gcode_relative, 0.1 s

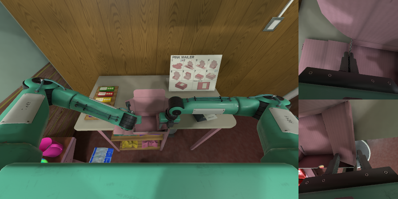R 406 -98 914, -4 14 -99, 5 -99 -14, 48. L 470 102 893, 52 1 -86, 1 -100 0, 2. Base. Head 0 50. Camera 134 -1 1505, 64 0 -77, 0 -100 0

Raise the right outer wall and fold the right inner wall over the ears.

T1 G91 G1 X-0.3 Y0.2 Z0.2 A0.0 B0.0 C0.0 S47.9
T2 G91 G1 X-0.3 Y0.2 Z0.1 A0.0 B0.0 C0.0 S0.0
